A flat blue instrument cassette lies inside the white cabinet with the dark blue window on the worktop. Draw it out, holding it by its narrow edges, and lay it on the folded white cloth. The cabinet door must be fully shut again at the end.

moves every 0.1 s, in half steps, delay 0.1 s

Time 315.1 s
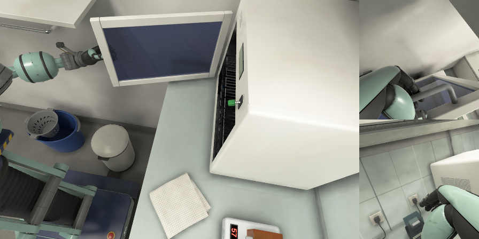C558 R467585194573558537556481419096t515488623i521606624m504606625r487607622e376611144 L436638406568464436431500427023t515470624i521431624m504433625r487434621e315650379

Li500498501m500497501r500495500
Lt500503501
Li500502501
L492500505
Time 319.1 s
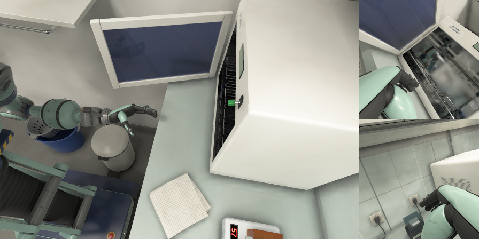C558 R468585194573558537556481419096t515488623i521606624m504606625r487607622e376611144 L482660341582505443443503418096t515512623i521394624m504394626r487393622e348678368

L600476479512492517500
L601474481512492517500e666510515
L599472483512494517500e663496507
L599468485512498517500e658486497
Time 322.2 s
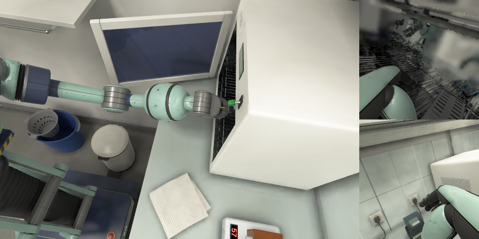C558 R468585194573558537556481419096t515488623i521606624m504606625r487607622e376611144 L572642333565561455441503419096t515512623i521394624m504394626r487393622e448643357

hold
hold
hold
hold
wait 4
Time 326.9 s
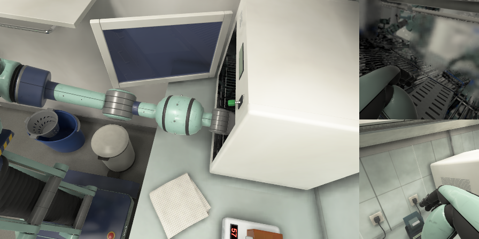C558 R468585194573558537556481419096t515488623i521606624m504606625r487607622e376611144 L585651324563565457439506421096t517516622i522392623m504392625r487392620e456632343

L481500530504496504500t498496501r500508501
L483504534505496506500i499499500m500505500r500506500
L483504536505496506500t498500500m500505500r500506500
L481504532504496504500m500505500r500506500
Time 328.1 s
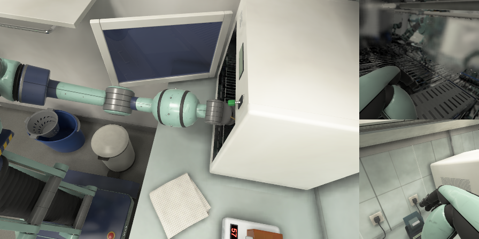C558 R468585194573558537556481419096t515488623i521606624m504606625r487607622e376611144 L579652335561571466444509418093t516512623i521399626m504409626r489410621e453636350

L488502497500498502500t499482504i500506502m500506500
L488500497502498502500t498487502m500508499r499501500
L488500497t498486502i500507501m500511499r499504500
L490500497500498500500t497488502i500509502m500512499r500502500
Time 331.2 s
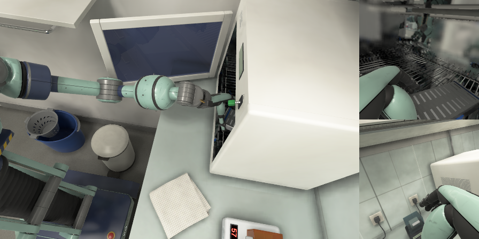C558 R468585194573558537556481419096t515488623i521606624m504606625r487607622e376611144 L558652346556573461435510425096t515512623i521398625m504396626r488398622e438650372

Lt500501500i500497499
hold
Lt501499501r500499500
Li500499500
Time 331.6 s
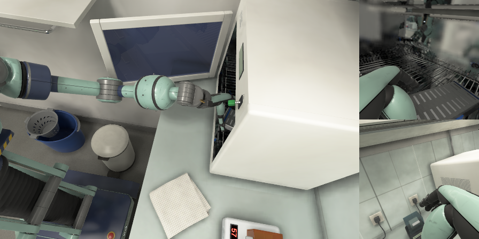C558 R468585194573558537556481419096t515488623i521606624m504606625r487607622e376611144 L558652346556573461434510425096t515513623i521395624m504394625r488393622e438650372

hold
L498498500500496502500t500499500
L500498498503490506500
L504496496505484510500
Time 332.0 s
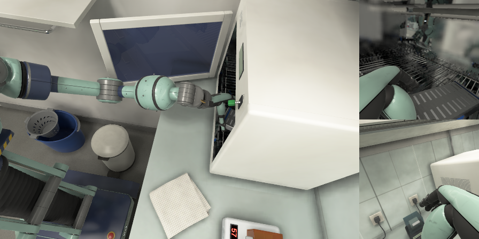C558 R468585194573558537556481419096t515488623i521606624m504606625r487607622e376611144 L558652346556573462436510424096t516513623i521396625m504394625r488393622e439650372

L509496493505480516500e546462452
L515498489506478520500
L523498486508478521500
L526502481508484521500
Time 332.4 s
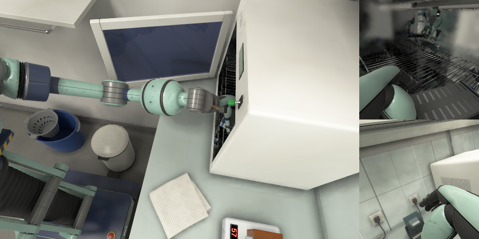C558 R468585194573558537556481419096t515488623i521606624m504606625r487607622e376611144 L563652345550583475449505414096t515512623i521396625m504394625r488393622e448642361

L526506481506488520500
L519508486505492514500
L511510491503496510500
L504510498r499503501
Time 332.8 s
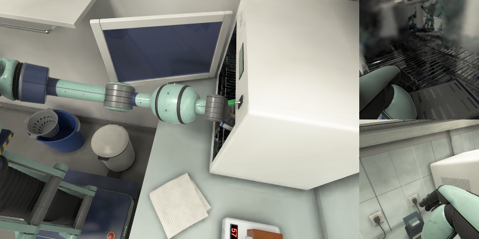C558 R467585194573558537556481419096t515488623i521606624m504606625r487607622e376611144 L567653342543589482454504411096t515512623i521396625m504394625r488390621e454633352

Lr499504501
L496508500r498505502
Lr498506502
hold
Lt500493502i500503501m500504501r499508501
Lt500491502i500505501m500506501
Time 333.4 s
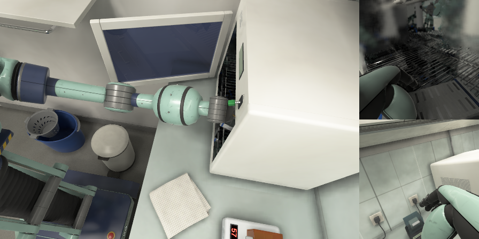C558 R467585194573558537556481419096t515488623i521606624m504606625r487607622e376611144 L568653341542589483455505411096t515512623i521396625m504394625r488390621e455631349

Lt500497501i500504500m500505500
Lm500504500r499509502
Li500495499m500504500r499509502
Lm500505500
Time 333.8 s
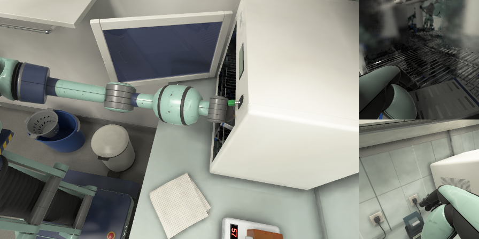C558 R467585194573558537556481419096t515488623i521606624m504606625r487607622e376611144 L568653342542589483455505411093t516509624i521402627m504401625r488393620e455631350

Lm500504500r499509502
Lm500505500
Lm500505500
Lm500505500r499509502
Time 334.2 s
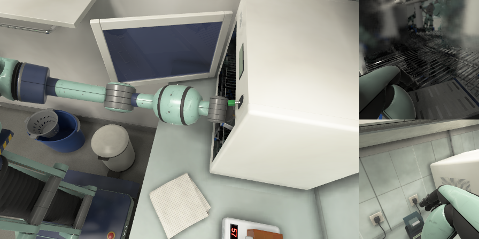C558 R467585194573558537556481419096t515488623i521606624m504606625r487607622e376611144 L568653342542589483455505411091t516508624i521398626m504406626r488394620e455631350

Lt500499501m499500500r499509502
Lt500487503i499505502m500503500r499512501
Lt500474503i499512502m500506499
Lt501468502i499516503m500509499r499511501
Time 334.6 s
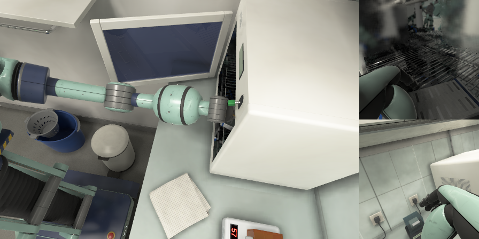C558 R467585194573558537556481419096t515488623i521606624m504606625r487607622e376611144 L568653342542589483454505411084t515504625i521401626m504407626r489398620e455631350

L492504503i500512502m500514499
L488496505496500498500t500476500i500513502m500517499r499509502
L477488508494500497500i500515502
L459482514494500497500t500475500r498504501
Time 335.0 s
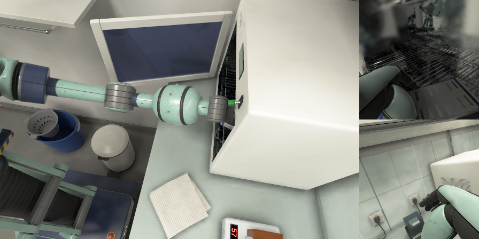C558 R468585194573558537556481419096t515488623i521606624m504606625r487607622e376611144 L568653342542589483454505411077t516497626i521404627m504406625r489403621e455631350

L450482519496500496500i500513501r499503500
L446484519
L457488514
L478494506t500473499i499510501r500503500
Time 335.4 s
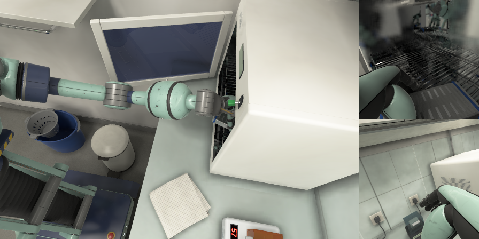C558 R468585194573558537556481419096t515488623i521606624m504606625r487607622e376611144 L559651345544588481455504411076t515498626i521407627m503408626r488407621e450639358

hold
hold
Lr501501500
hold
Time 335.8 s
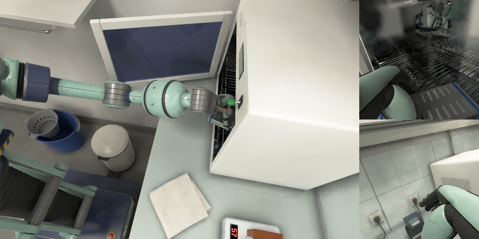C558 R468585194573558537556481419096t515488623i521606624m504606625r487607622e376611144 L557650345544588481454503411075t515498626i520407627m503408626r487407621e449641360

hold
L494494501
hold
Lt499474500r500502500
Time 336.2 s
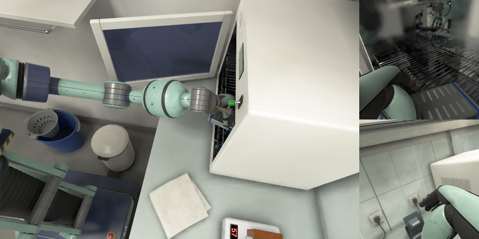C558 R468585194573558537556481419096t515488623i521606624m504606625r487607622e376611144 L557650345544588481454503411075t515498626i520407627m503408626r488407621e449641360

hold
hold
L470488499500502498500
L443480495498506498500
L419476491498508498500e477524528
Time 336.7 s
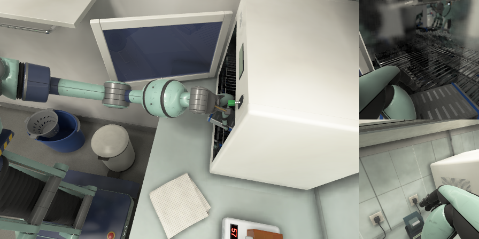C558 R468585194573558537556481419096t515488623i521606624m504606625r487607622e376611144 L554649345544587480454503411076t514498626i520407627m503408626r488407621e448642361

L403476489498508498500e471528533
L396480484498510498500e466532527
L397488477498512500500e468530521
L401498469498514502500
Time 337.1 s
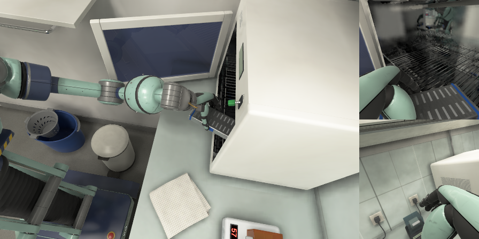C558 R468585194573558537556481419096t515488623i521606624m504606625r487607622e376611144 L532645341544586476447503415076t514498626i520407627m503408626r488407621e437652372

L404506461498516502500
L413512448500518502500
L426520435500520502500
L444524419500522502500e494520474
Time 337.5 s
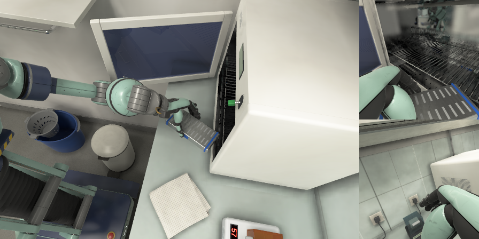C558 R468585194573558537556481419096t515488623i521606624m504606625r487607622e376611144 L515647333541587471439502421076t514498626i520407627m503408626r488407621e431657373

L464526411500524502500
L477528406500524500500
L483528405500524498500
L491528404500524498500
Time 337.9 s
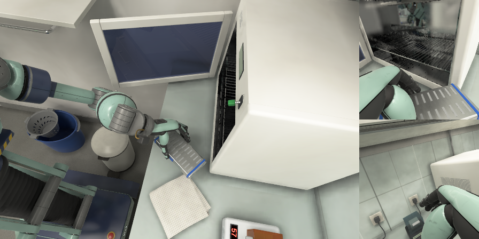C558 R468585194573558537556481419096t515488623i521606624m504606625r487607622e376611144 L507654314534587465426502433076t514498626i520407627m503408626r488407621e429662367

L497526404500524498500e514504453
L501520407498522496500e516500454
L504518415498520496500e514498455
L502524430500516496500e510502461
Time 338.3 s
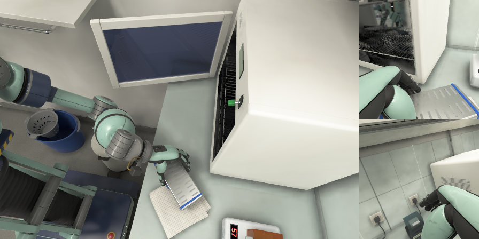C558 R468585194573558537556481419096t515488623i521606624m504606625r487607622e376611144 L506660292529587459415503447076t514498626i520407627m503408626r488407621e431664358

L499528446500512496500e503504470
L497530470
L497524490
L496520500
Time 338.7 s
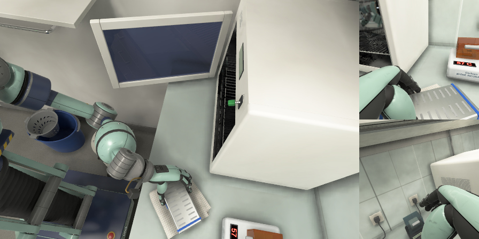C558 R468585194573558537556481419096t515488623i521606624m504606625r487607622e376611144 L507667280527586457411505455076t514498626i520407627m503408626r488407621e430666352

L496510502
L496510502
hold
hold
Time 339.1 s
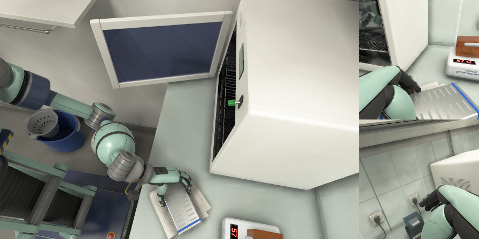C558 R467585194573558537556481419096t515488623i521606624m504606625r487607622e376611144 L507669280528586456411506455076t515498626i521407627m504408626r488407621e429667353

Lt500487501i500505501m500507500r500501500
Lt499500500i499500500m500500501r500500501
Lt500501500i500499500m500499500r500499500
Lr500499500
L498504500500500502500t500500501i500499500m500500499r500499500
Lt499500500m500499500r500498500
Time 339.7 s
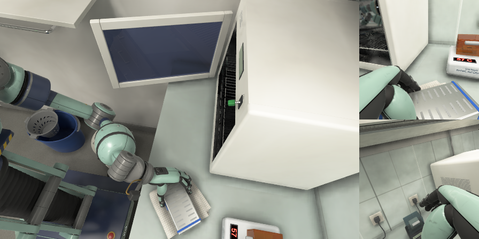C558 R468585194573558537556481419096t515488623i521606624m504606625r487607622e376611144 L507670280527586457411505455080t515501626i521405627m504406626r488406621e429667353

Lt500501500i500498500m500497500r500497500
Lr500497500
L498490502r500497500
L496474504498500498500
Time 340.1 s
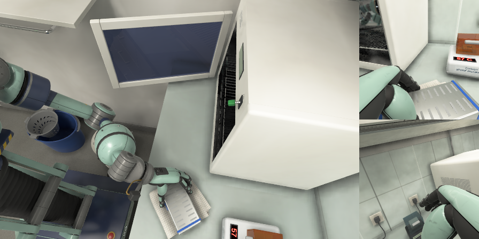C558 R467585194573558537556481419096t515488623i521606624m504606625r487607622e376611144 L507670280527586457411505455084t515503626i521403627m504404626r488404621e429667352

L495458507494502497500
L493448509494502497500t500501500i500498500m500498500r500499500
L493456509494500497500t500503499i500496499m500495500r499496500
L496478504t500504499i500496499m500495500r499495500
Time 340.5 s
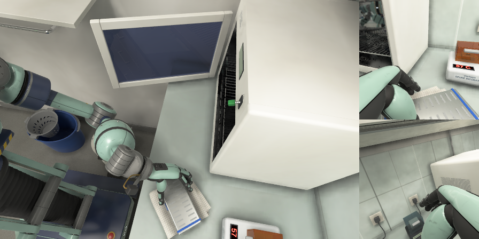C558 R468585194573558537556481419096t515488623i521606624m504606625r487607622e376611144 L506661281528584453411505456086t515503625i521403627m504402626r488401621e430665353

L498494500500500500500t500504499i500497499
Li500498499r500499500
hold
Lt500501500
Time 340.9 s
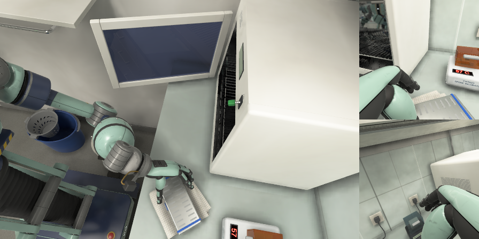C558 R468585194573558537556481419096t515488623i521606624m504606625r487607622e376611144 L506660281528583453411505455092t515508624i520402627m504398626r488397621e431665353

hold
L498500500
hold
L498500500
hold
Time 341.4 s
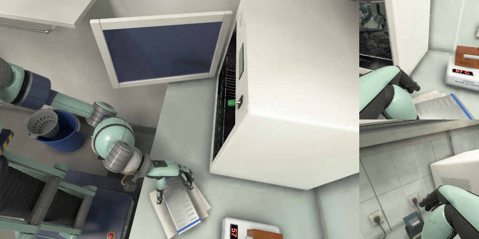C558 R468585194573558537556481419096t515488623i521606624m504606625r487607622e376611144 L506660281528583453411505455093t515508624i520403627m504398626r488397621e431665353

hold
L494500517490496497500e491504515
L491502533479492492500e473516533
L486504545473490488500e454526542
L481506552469488487500e440530544
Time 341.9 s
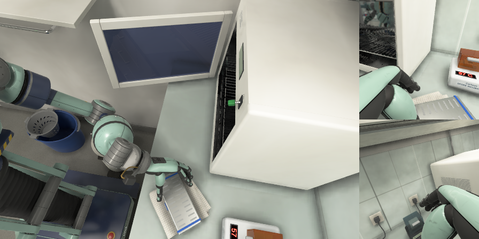C558 R468585194573558537556481419096t515488623i521606624m504606625r487607622e376611144 L506660284532579447412504453093t515508624i520403627m504398626r488397621e427667357

L477508556467486487500e432528544
L473508555468486485500
L469508555470486483500
L465510557470486483500
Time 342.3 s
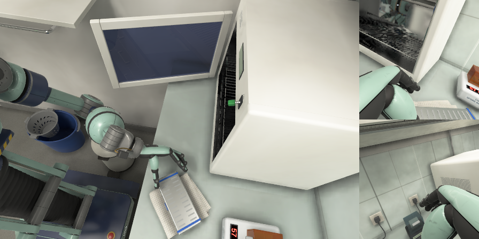C558 R468585194573558537556481419096t515488623i521606624m504606625r487607622e376611144 L502662296545560434417500444093t515508624i520403627m504398626r488397621e410674368

L459512560470486483500
L452512565470486481500
L440510570472486479500
L433512575472488479500e374500508
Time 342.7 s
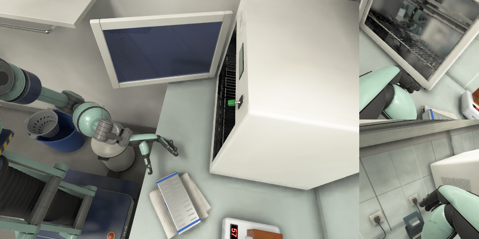C558 R468585194573558537556481419096t515488623i521606624m504606625r487607622e376611144 L494663309559537428423498436093t515508624i520403627m504398626r488397621e386679376

L427512577474488480500e371492500
L421512576478490480500e374486484
L418512574480492482500
L416510572482494484500
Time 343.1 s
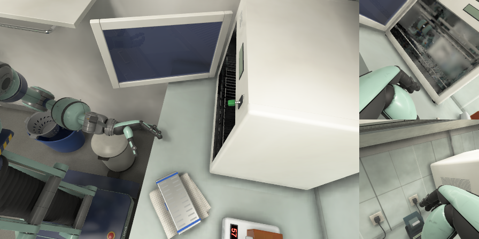C558 R468585194573558537556481419096t515488623i521606624m504606625r487607622e376611144 L479665325568514428428497431093t515508624i520403627m504398626r488397621e353676377

L416508570485494485500i501495499
L416508568487496485500
L414508568487498485500
L414508566489498487500
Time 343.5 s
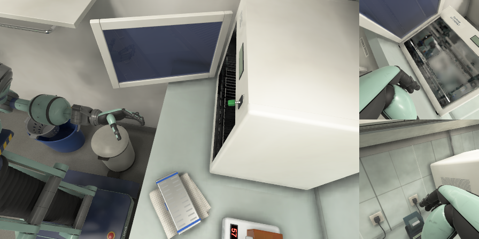C558 R468585194573558537556481419096t515488623i521606624m504606625r487607622e376611144 L461666341572498430430496428094t515508624i521400626m504398626r488397621e326666367

L414506566491498487500
L414506566491498487500e461470471
L416506566491500489500e470472477
L416506566491500489500
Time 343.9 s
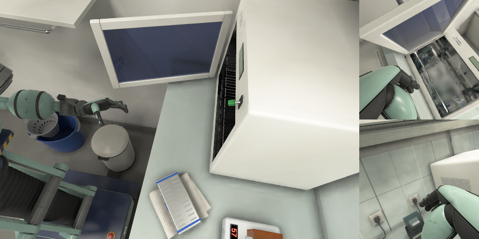C558 R468585194573558537556481419096t515488623i521606624m504606625r487607622e376611144 L442667356572486432431497428095t515508624i521399626m504398626r488397621e311655359

L418506568493498489500
L420506570493498489500
L428504573493498489500
L441504578495498492500e504500520
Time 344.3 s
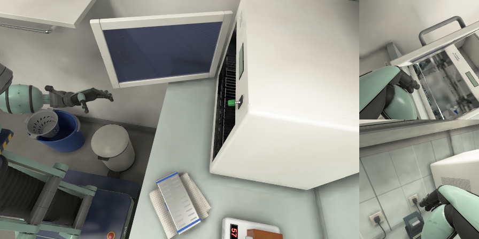C558 R468585194573558537556481419096t515488623i521606624m504606625r487607622e376611144 L424669371571477434432499427095t515508624i521399626m504398626r488397621e304647355

L464502584
L488500583500500498500
L515498571500500498500
L537500555
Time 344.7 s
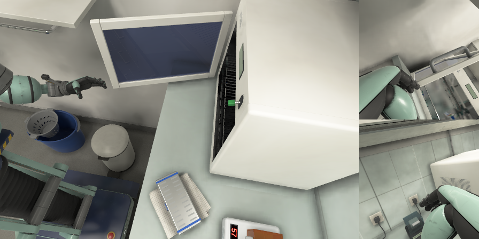C558 R467585194573558537556481419096t515488623i521606624m504606625r487607622e376611144 L416669389571474434432500427095t515508624i521399626m504398626r488397621e305646362

L547500528
L545498506
L526498498
hold
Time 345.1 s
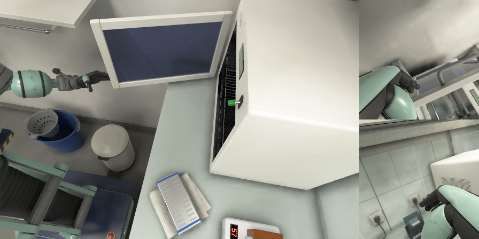C558 R468585194573558537556481419096t515488623i521606624m504606625r487607622e376611144 L426669396571473434432500427095t515508624i521399626m504398626r488397621e311650370

hold
hold
hold
hold
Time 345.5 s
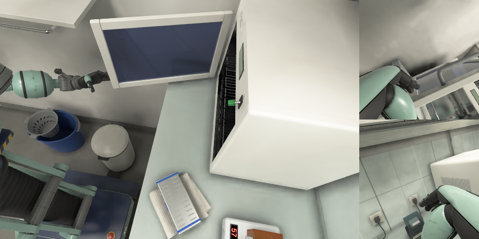C558 R468585194573558537556481419096t515488623i521606624m504606625r487607622e376611144 L426669396571473435432500426095t515508624i521399626m504398626r488397621e311650370

L498502500
L498502500
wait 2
L502498480
L508498457e504516482
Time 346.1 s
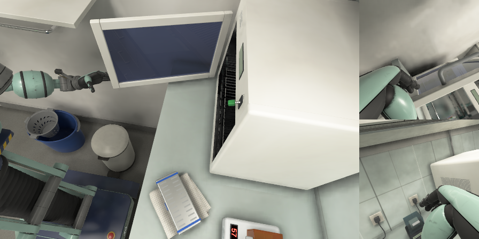C558 R468585194573558537556481419096t515488623i521606624m504606625r487607622e376611144 L426669396571473435432500426095t515508624i521399626m504398626r488397621e311651370

L513498443502500504500e502516474
L516496432505500506500e500510476
L521494420507500507500e500510478
L528494411509500507500
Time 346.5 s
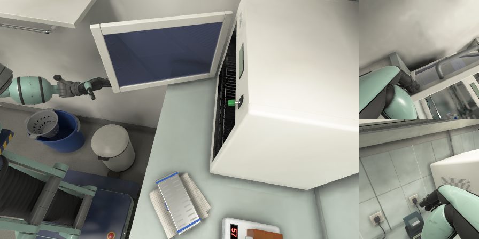C558 R468585194573558537556481419096t515488623i521606624m504606625r487607622e376611144 L429669384572476435432499426095t515508624i521399626m504398625r488397621e310652364

L536492406509498509500
L541492404509498511500
L547492403511498511500
L552492407511498511500
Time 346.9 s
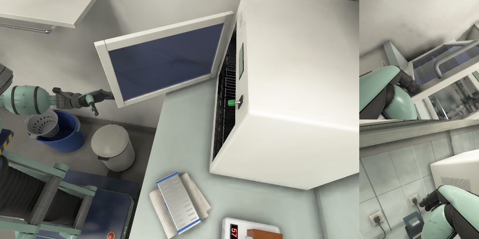C558 R468585194573558537556481419096t515488623i521606624m504606625r487607622e376611144 L438668363574485434433499425095t515508624i521399626m504398625r488397621e309653357

L556492410511498513500
L560492414511498513500
L565492418509498511500
L567492419509498511500
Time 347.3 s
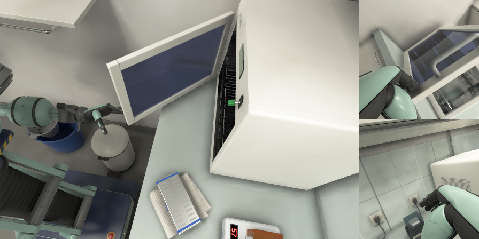C558 R468585194573558537556481419096t515488623i521606624m504606625r487607622e376611144 L451666343576498435435500424095t515508624i521399626m504398625r488397621e315661355

L571492423509498513500e607576508
L576492427509496513500e623576501
L580492430509496511500e637570499
L584492434509496511500e653562508
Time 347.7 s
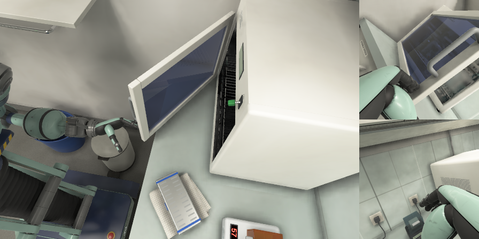C558 R468585194573558537556481419096t515488623i521606624m504606625r487607622e376611144 L470665324578510438438499422095t515508624i521399626m504398625r488397621e339678353

L587492440509494513500e666548517
L587492444509494513500e674534516
L592490449509492511500e678516510
L592492453509492511500e670504492
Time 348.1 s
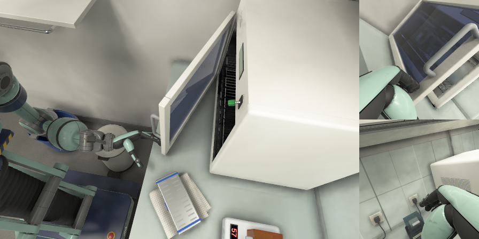C558 R468585194573558537556481419096t515488623i521606624m504606625r487607622e376611144 L487663313579519442441500419095t515508624i521399626m504398625r488397621e364685356

L589492462507492511500e653490484
L579494469507492511500e630484474
L568494476507494509500e611476480
L556496479505494510500e591476482
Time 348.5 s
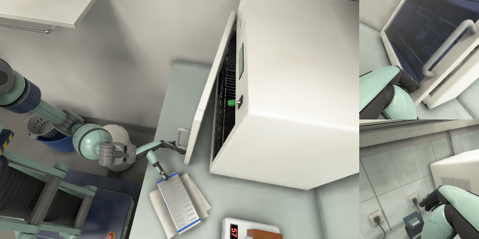C558 R468585194573558537556481419096t515488623i521606624m504606625r487607622e376611144 L509663303581530450447500415095t515508624i521399626m504398625r488397621e398683353

L545496486503496508500e570478477
L535496489503496506500e559480485
L527496491502496504500e553478491
L522496496502498504500e546480494
